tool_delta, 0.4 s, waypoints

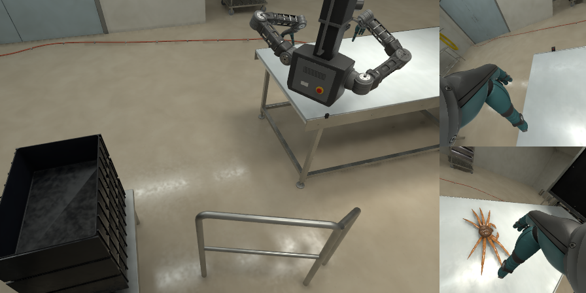R 983 910 2005, -3 99 14, 56 -10 83, 96, tips 15 -12 123, 21 106 124, 4 106 125, -13 107 122. L 535 1040 2173, 9 99 5, 78 -4 -62, 96, tips 15 12 123, 21 -106 124, 4 -106 125, -13 -107 122. Base. Camera 2171, 0 71 70, 100 0 0

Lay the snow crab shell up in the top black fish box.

R501500500500500500500 L500499500500500500500 B524485632
